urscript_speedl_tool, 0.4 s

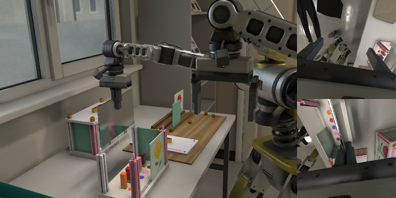R -130 319 1040, 0 100 0, -91 0 41, 4. L 157 213 617, 0 100 0, -86 0 51, 110. Base. Camera 626, -1 28 96, 100 4 0

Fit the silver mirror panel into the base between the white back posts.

speedl(in_tool([0.001, -0.001, 0.031, 0.00, 0.00, 0.00]), a=5) # right
rq_move(254) # right
speedl(in_tool([0.000, 0.000, 0.000, 0.00, 0.00, 0.00]), a=5) # left
rq_move(0) # left
set_base([0.000, 0.000, 0.000])
